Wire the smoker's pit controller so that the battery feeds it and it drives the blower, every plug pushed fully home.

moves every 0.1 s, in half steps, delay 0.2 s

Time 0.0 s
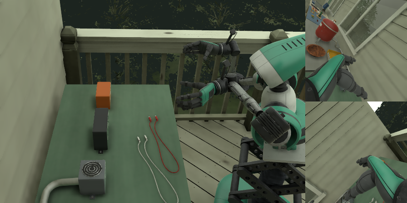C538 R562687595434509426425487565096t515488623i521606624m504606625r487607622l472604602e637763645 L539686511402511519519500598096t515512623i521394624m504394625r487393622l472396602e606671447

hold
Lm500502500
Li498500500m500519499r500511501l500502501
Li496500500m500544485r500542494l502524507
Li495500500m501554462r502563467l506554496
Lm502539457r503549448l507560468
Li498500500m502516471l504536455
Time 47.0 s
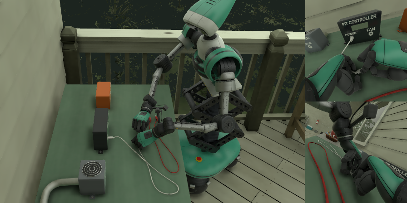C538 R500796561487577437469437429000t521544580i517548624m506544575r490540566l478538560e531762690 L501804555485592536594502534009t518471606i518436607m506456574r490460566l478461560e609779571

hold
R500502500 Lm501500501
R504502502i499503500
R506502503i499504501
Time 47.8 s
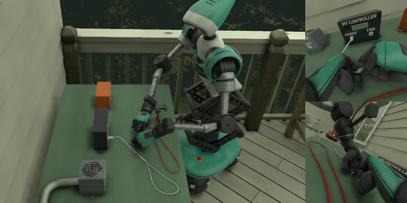C538 R500798562487577438468437429000t521544580i517548625m506544575r490540566l478538560e531763691 L501804555486592536594502534009t518470606i518436607m507457574r490460566l478461560e609779571

Ri499505501 Lt499497500i500503500
Ri499506501 L498502498500506500500t500496500i501505500
L496504498500510500500
Lt500497500i501505500
L498502500i500505500
Lt499498501i500505500
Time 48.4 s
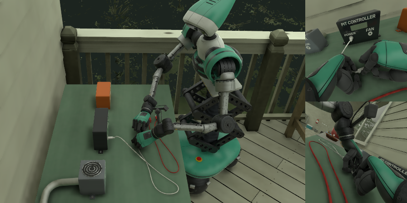C538 R500798562487577438468437429000t521544580i517550625m506544575r490540566l478538560e531763691 L500804555487592537595502530003t518467606i518440608m506457574r490460566l478461560e608779570

Lt500498501i500499500
Lt500497501i500499500
hold
Lt500497500
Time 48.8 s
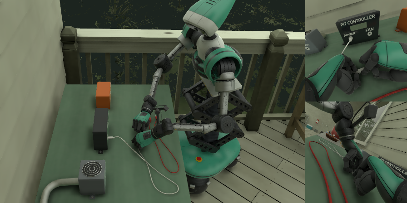C538 R500798562487577438468437429000t521544580i517550625m506544575r490540566l478538560e531763691 L500804555487592537596502529000t518464606i519443608m506457574r490460566l478461560e607779570

Lt500497500
Lt499501500i500501500
Lt500496497i501506497m500500498r500500499l500500499
Lt501490494i502511494m500500497r500500497l501500497
Lt501488493i502512493m500500497
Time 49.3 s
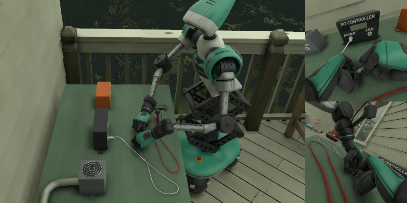C538 R500798562487577438468437429000t521544580i517551625m506544575r490540566l478538560e531763691 L500804555487592537596502529000t518462607i519442608m506457574r490460566l478461560e607779570

Lm500500497r500500497l501499497
Lt500492495i500509495m501500497r500500497l501499497
Ri499504501 Lt500493496i498508495m501500497r500500497
Lt501492496i499510494m500500497r500500497l500500498
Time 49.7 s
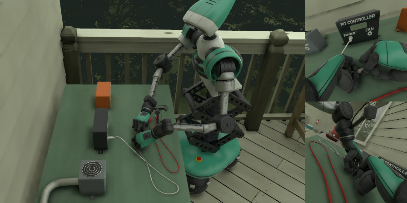C538 R500798562487577438468437429000t521544580i517550625m506544575r490540566l478538560e531763691 L500804555487592537596502529000t518460605i522444608m506457571r490460563l479461557e607779570

Lt502490495i502510494m500500497r500499497l500500498
R502496500i499503500 Lt502489494i502512493m500500497l500500498
R501478508 Lt502488493i503513492m500500497r500499498l500499498
R496458521i500501500 L500500500m500499498r500499498
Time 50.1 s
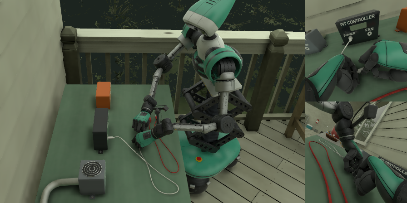C538 R500798562487577438468437429000t521544580i517551625m506544575r490540566l478538560e531763691 L500804555487592537596502529000t517460605i519444608m507457566r490460559l479460553e607779570

R489454542500500496500i500499500 L500490500t502487493
R483462564501500494500 L500478500500496500500m500499499r499499499l500499499
R477478579501498492500 L498456504500492500500t502491495i502510494m500499499r499499499
R472492588501498490500 L500444514500488498500t501495498i501507497
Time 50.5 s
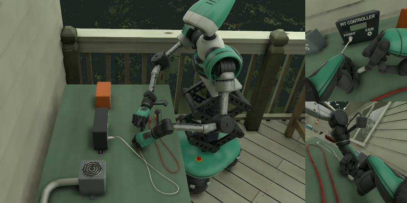C538 R499791567487577438467438429000t521544580i517548624m506544575r490540566l478538560e526761697 L500804555487592537596501529000t517460605i519445608m507456563r490458557l479459552e607778569

R470498594501500490500 L498452538500480498500r500499499
R468500594503500490500i500499500 L495468563500472498500t502494497i502507496
R468500594503498490500 L495478579498466498500t502492496i502509495
R470500592501498490500 L493484583498464496500t502490495i502510494
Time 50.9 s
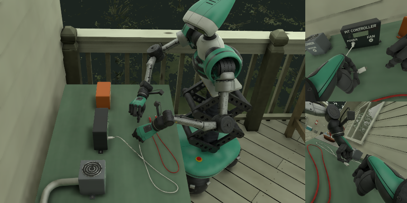C538 R494788585492578438464440429000t521544580i517548625m506544575r490540566l478538560e519757716 L500794559484592535592501539000t517460606i519445609m507455563r490457556l478458551e607778569

R470500592501500490500 L494488585500464496500t502489494i501511493
R468500594501500490500 L492486585500464498500t502487492i501513491
R468500594501498490500 L492486585500464498500t502486491i500514490
R468500592503498490500 L492486585500464496500
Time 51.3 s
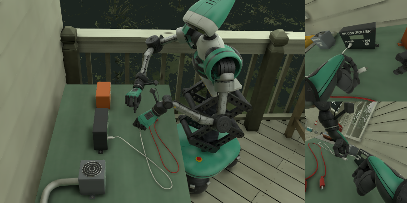C538 R488788606497579439460443428000t521544580i517546624m506544575r490540566l478538560e517749734 L499790576478593529579499562000t517460606i521445609m507455563r490457556l478458551e606783577

R468500594503500490500 L492486585498466496500
R468500594501500490500 L491488584498466496500
R468500594501498490500 L487490582500464496500
R468498592503498490500e508436537 L481496581500464496500
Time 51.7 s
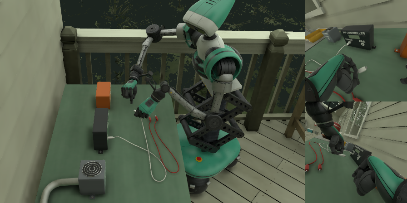C538 R483788626503580440456447428000t521544580i517546624m506544575r490540566l478538560e516736748 L497787594472594521559499581000t516460606i519445609m507455563r490457556l478458551e596788588

R468498594503500490500e512446535 L470502576498464496500
R471500596501498490500e514452531 L462508571498466496500
R468500594501498490500e515458526 L453514568500466496500e430478558
R468500592503500490500e517472526 L447518564500466498500e427470546
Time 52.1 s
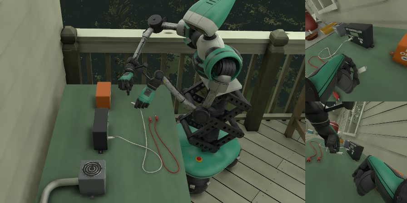C538 R477788646509580440453450427000t521544580i517546624m506544575r490540566l478538560e519724758 L494787611470595512535499594000t516460606i519445609m507455563r490457556l478458551e583788602

R470500590503498490500e520490532 L446518560498466498500e434466556
R470500590503498490500e522504532 L450516554500468498500e445464567
R473500582501498492500e521510528 L450514538500478498500e448460542
R478500571501500492500e519512522 L448514518500486500500e449460508
